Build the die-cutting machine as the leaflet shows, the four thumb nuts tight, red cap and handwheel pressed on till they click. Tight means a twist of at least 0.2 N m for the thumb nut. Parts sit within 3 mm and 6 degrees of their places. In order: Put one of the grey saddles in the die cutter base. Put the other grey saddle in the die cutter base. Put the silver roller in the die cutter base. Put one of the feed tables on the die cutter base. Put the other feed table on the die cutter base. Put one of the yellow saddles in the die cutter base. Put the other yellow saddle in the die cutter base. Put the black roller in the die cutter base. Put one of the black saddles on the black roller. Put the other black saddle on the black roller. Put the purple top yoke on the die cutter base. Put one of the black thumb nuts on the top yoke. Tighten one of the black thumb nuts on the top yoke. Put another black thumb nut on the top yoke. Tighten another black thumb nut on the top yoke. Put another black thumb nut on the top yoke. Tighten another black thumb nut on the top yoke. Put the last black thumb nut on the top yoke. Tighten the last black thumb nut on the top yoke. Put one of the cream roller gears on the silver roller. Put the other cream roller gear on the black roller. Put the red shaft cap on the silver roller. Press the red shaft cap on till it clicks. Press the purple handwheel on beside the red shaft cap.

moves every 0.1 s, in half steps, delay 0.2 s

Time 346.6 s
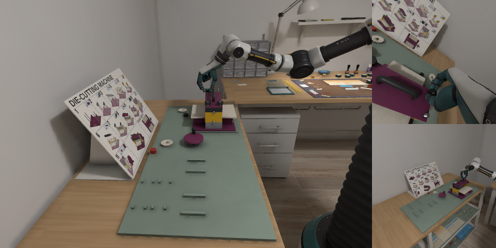C526 R521578503500600500402500518014t523532623i523560624m509562625r490543556l478541551e623551496

Ri497486495m494476487
hold
Rt503533485m497477488
hold
Rt502532485m499479489
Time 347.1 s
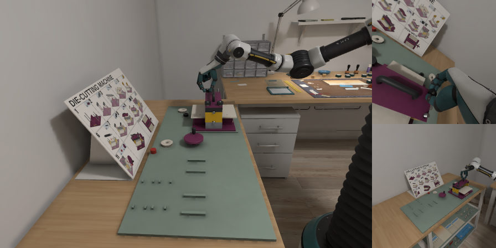C526 R521578503500600500402500518013t521532623i523560625m506562625r490543556l478541551e623551496

Rt502525490i499489496m502485493
Rt501509498i500496499m499494498
Rt499499500i499501500m496500500
Rt500497500i499503500m499503500
Rt500496499i499505499m499504499
